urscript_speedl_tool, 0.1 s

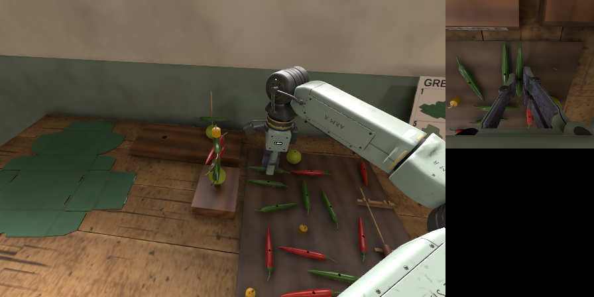R 136 445 442, -1 100 0, 14 0 99, 12. Base. Camera 1357, 0 65 76, 100 0 0

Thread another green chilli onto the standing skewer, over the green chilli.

speedl(in_tool([0.084, 0.063, -0.216, 0.08, -0.01, -0.17]), a=5)
rq_move(236)
set_base([0.000, 0.000, 0.00])
